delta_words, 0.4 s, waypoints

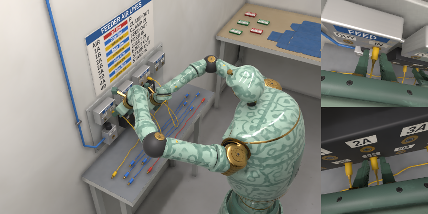R -123 1210 1377, -54 77 33, 52 0 86, 24. L -232 1055 1181, -56 76 34, 50 -2 87, 24. Base. Camera 1311, -2 66 75, 100 3 0

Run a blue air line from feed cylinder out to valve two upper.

R right 67 up 91 near 34 tipnear 1 cw 6 tipright 2 L right 67 up 19 near 54 tipnear 2 ccw 15 tipright 5 B499500500
